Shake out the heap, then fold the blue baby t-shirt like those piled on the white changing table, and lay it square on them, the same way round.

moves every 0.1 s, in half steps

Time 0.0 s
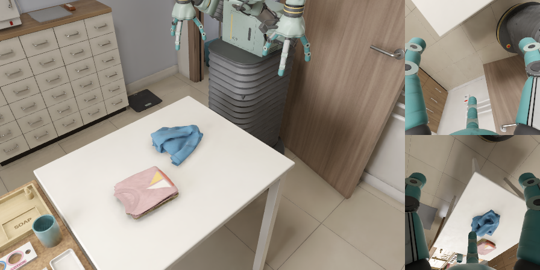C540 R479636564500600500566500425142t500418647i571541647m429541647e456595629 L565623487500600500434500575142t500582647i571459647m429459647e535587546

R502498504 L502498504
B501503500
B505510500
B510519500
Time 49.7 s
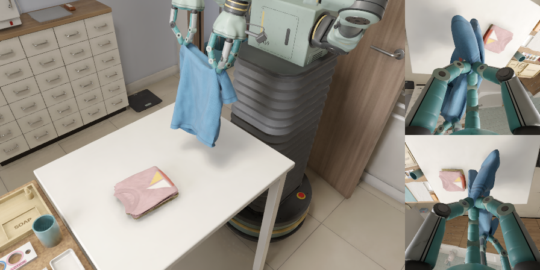C540 R482601479484596478599516497002t500495647i508507647m492507647e471562556 L509608449477596488501487401002t500508647i508494648m492494647e589558434

hold
hold
hold
hold
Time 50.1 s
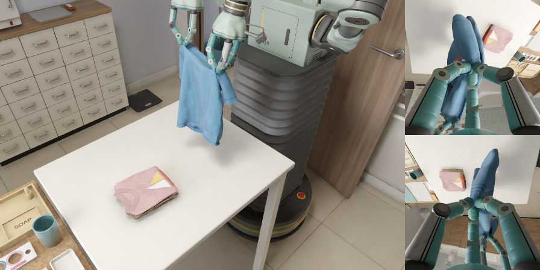C540 R482601479484596479599515497002t500495647i508507647m492507647e471562556 L508608449477596488501488401002t500508647i508494648m492494647e589558434

hold
hold
hold
hold
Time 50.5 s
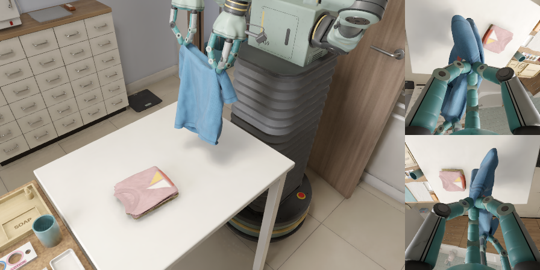C540 R482601479484596479599516497002t500495647i508507647m492507647e471562556 L508608449477596488501487401002t500508647i508494648m492494647e589558434

hold
hold
hold
hold
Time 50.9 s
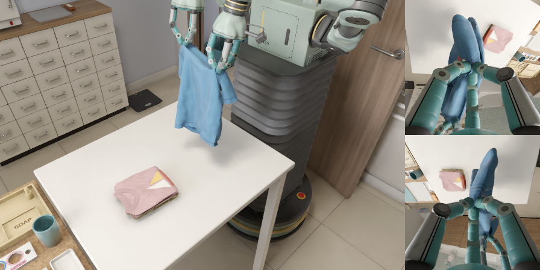C540 R482601479484596479599515497002t500495647i508507647m492507647e471562556 L508608449477596488501487401002t500508647i508494648m492494647e589558434

hold
hold
hold
hold
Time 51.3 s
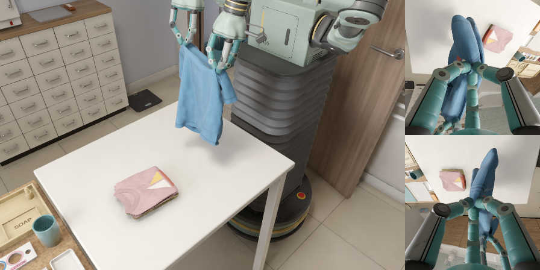C540 R482601479484596479599515497002t500495647i508507647m492507647e471562556 L508608449477596488501487401002t500508647i508494648m492494647e589558434

hold
hold
hold
hold
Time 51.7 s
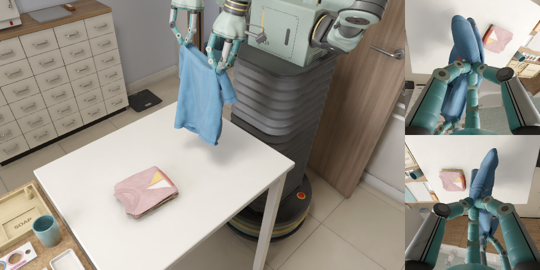C540 R482601479484596479599515497002t500495647i508507647m492507647e471562556 L508608449477596488501487401002t500508647i508494648m492494647e589558434

hold
hold
hold
R490498499 L496496493497500500500
R481500494499502504500 L487494488496500502500
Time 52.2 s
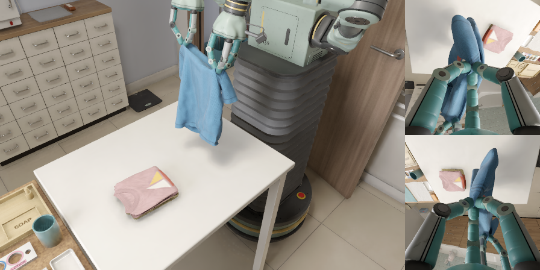C540 R482601479484596479599515497002t500495647i508507647m492507647e471562556 L508608449477596487501487401002t500508647i508494648m492494647e589558434

R476500488 L480492484494500503500
R471502487497500506500 L477494481494500503500
R468502484496500504500 L472496480494500503500
R467504483495500506500 L471496478493500504500
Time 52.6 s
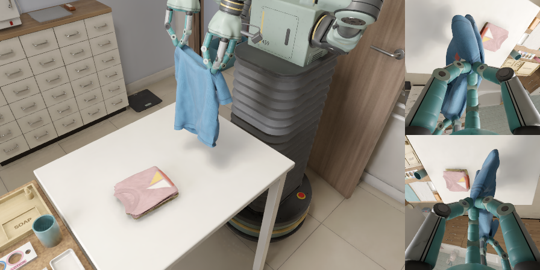C540 R479601476482596478598517496002t500495647i508507647m492507647e471562555 L505607446475596486502486401002t500508647i508494648m492494647e586559434

R464504480495500506500 L468496476493500504500
R461506480495500509500 L467496474493500504500
R458506477495500509500 L462496473492500506500
R452508475493502510500 L459498470492500506500
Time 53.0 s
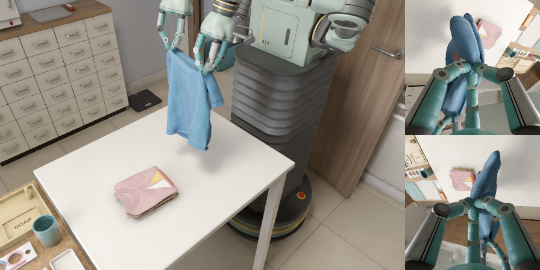C540 R472602472479594474598521495002t500495647i508507647m492507647e470564554 L498606442472594482502482402002t500508647i508494648m492494647e582560435

R448510471492502509500 L452502466490500510500
R439512465490502510500 L445504459490500510500
R432516461489500512500 L435512455488500510500
R426520459489500515500 L432518453486500512500
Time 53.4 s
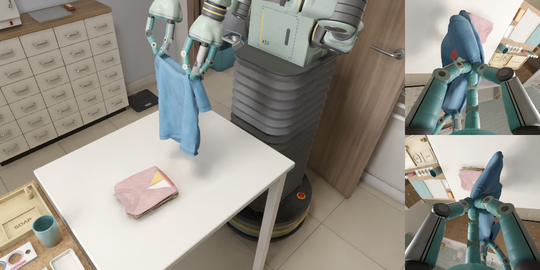C540 R463604466474592470597525493002t500495647i508507647m492507647e470567552 L489607436467592478504478403002t500508647i508494648m492494647e577564435

R435526464491500513500 L441528461488500510500
R452536475493502510500 L459538470
R481552494499500504500 L485554489497500503500e484532491
R505572510503500497500 L510574504503500497500
